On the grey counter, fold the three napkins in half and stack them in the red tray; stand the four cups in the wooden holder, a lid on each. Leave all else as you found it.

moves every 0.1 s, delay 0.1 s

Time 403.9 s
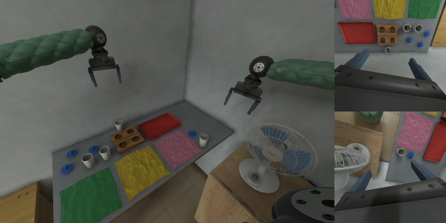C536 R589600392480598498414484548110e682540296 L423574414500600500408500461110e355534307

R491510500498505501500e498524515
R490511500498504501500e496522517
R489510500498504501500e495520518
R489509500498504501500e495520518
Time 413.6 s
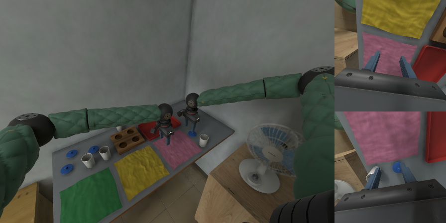C536 R538659418500600500443500582054e637550360 L497659389500600500442500582055e389579327

R500541499e486525511 L501541500e512527499
R500540499e487529510 L500540500e513526499
R500533499 L500533499e512523499
R500525499 L500526498e510519499
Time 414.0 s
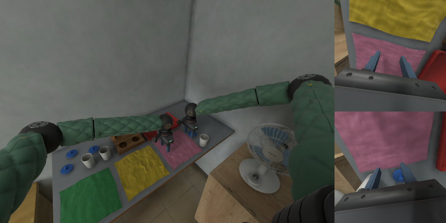C536 R538677418500600499443501582054e633559362 L497677389500600499442500582055e392589326

R499517498 L500518498
R499510498 L499509499
R500505499 L499506499
R500505499 L500505498
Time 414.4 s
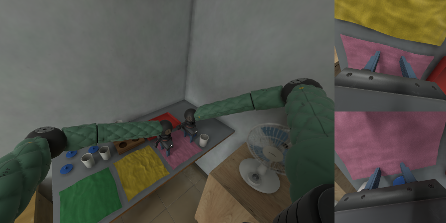C536 R538684418500600500443500582054e631561364 L497684389500600500442500582055e393592326

R500503499 L500503498
R500501498 L500501499
hold
L499500499501501500497
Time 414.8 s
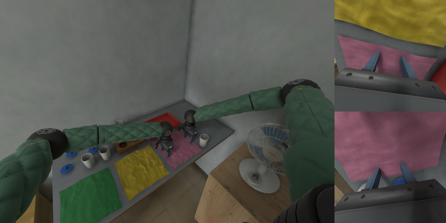C536 R538686418500600500443500582054e631562364 L497686389500600500442500582055e394593326

hold
L499500499500500500500
hold
hold
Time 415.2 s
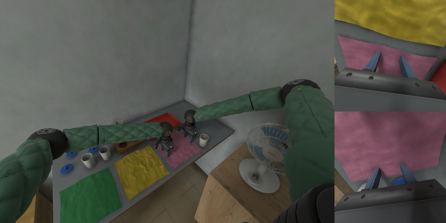C536 R538686418500600500443500582054e631562364 L497686389500600500443500582052e394593326

hold
R500501498500500500493 L499500499500500500495
hold
hold
hold
